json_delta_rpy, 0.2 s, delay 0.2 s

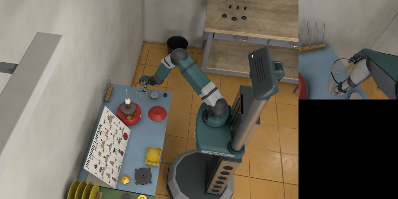R 549 -341 113, 31 16 -94, 46 -89 0, 59, tips 15 -4 125, 16 96 126, 6 44 70. Base. Camera 280 920 1763, 10 -57 -81, -99 -16 0

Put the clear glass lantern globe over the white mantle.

{"arm": {"position": {"x": 5.9, "y": 13.7, "z": 40.5}, "rotation": {"roll": 0.0, "pitch": 0.1, "yaw": 1.4}, "grip": 0.47, "middle": {"middle_x": 0.0, "middle_y": 0.0, "middle_z": -1.4}}}
